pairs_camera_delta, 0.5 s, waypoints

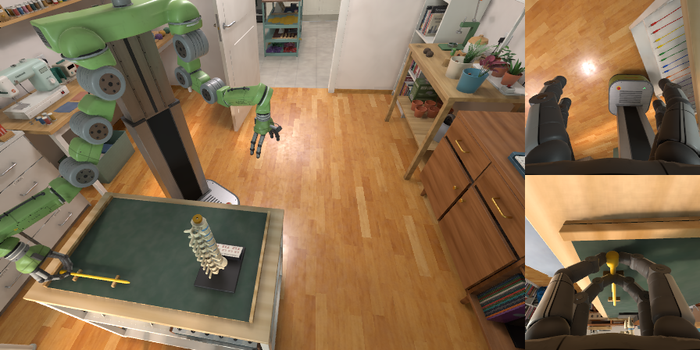R -734 360 881, 46 66 60, 16 -72 67, 11, tips 19 -13 145, 18 14 145, -18 6 145, -18 -4 146. L 13 -138 1107, 6 69 73, -63 59 -51, 126, tips 18 74 147, 18 -74 147, -18 -74 147, -18 74 147. Base. Camera 877, -6 -69 -72

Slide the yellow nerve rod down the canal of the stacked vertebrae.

R: position x=+0 y=-15 z=-16 rotation rx=+0.5 ry=-3.3 rz=+3.0 grip=-11 thumb thumb_x=+0 thumb_y=+23 thumb_z=-12 index index_x=+0 index_y=-33 index_z=-19 middle middle_x=+0 middle_y=-32 middle_z=-22 ring ring_x=+0 ring_y=+33 ring_z=-23 | base forward=+0 left=+0 turn_left=+0.0
